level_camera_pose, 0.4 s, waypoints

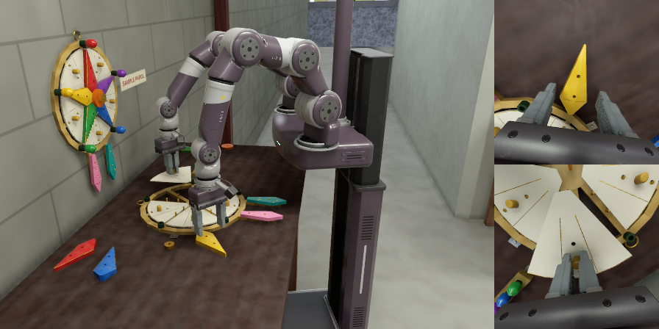R -274 547 1317, 0 100 0, -72 0 -70, 13. L -115 579 981, -1 100 0, -79 0 -62, 64. Base. Camera 642, -1 37 93, 100 2 0
R431637579500600500428500430013 L471645495499600500421500438064 B500500500

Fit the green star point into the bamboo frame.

R433643573500600500426500432009 L471645495499600500422499438064
